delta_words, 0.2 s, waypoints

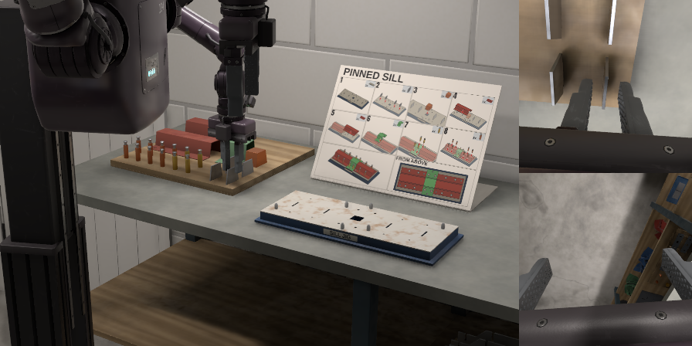R -24 317 1226, 0 100 0, 18 0 98, 110. L -70 687 1988, 0 100 0, 83 0 -57, 25. Base. Camera 746, 0 33 94, 100 1 0

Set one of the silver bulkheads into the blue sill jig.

R right 0 L left 1 down 15 B500500500
